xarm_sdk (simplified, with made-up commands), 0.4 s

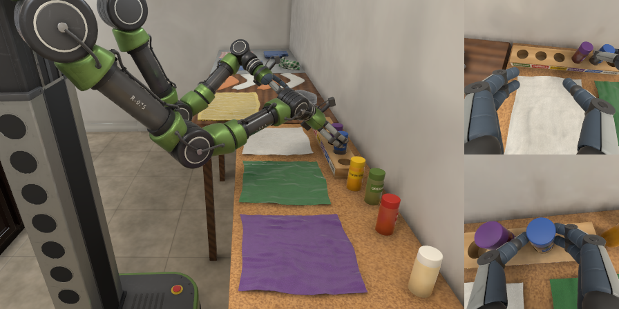R 746 148 906, 77 -5 -64, -6 -100 0, 35, tips 0 -27 145, 12 25 146, -12 26 146. L 607 371 993, 77 -5 -64, -6 -100 0, 69, tips 0 43 146, 12 -43 146, -12 -43 146. Base. Camera 378 -862 1369, 1 89 -45, 100 -3 -2
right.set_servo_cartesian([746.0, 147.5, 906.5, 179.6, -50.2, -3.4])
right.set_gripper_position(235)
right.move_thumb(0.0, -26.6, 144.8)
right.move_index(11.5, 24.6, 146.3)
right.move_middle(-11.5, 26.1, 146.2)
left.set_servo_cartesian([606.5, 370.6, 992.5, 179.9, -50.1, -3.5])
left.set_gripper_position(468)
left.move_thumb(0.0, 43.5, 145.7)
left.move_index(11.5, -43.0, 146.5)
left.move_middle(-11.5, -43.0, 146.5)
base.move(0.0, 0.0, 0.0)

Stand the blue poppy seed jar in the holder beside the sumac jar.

right.set_servo_cartesian([746.0, 147.6, 905.4, 179.7, -50.1, -3.4])
right.set_gripper_position(281)
right.move_thumb(0.0, -29.5, 145.0)
right.move_index(11.5, 27.4, 146.5)
right.move_middle(-11.5, 29.5, 146.4)
left.set_servo_cartesian([606.6, 370.4, 992.6, 180.0, -50.1, -3.6])
left.set_gripper_position(471)
left.move_thumb(0.0, 43.8, 145.7)
left.move_index(11.5, -42.9, 146.6)
left.move_middle(-11.5, -42.9, 146.6)
